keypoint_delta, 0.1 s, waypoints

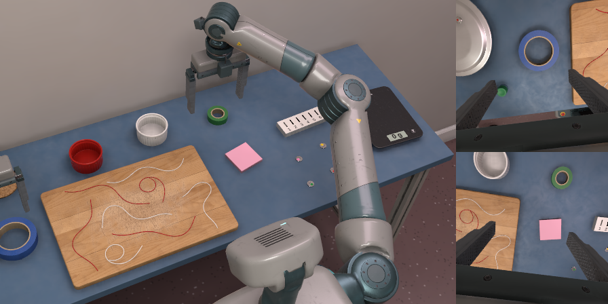R 53 1247 1199, 0 100 0, 90 0 44, 128. L -442 1292 847, 0 100 0, 90 0 44, 128. Camera 1463, 5 77 63, 100 -7 0

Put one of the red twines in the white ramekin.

R500500500536500518464500482
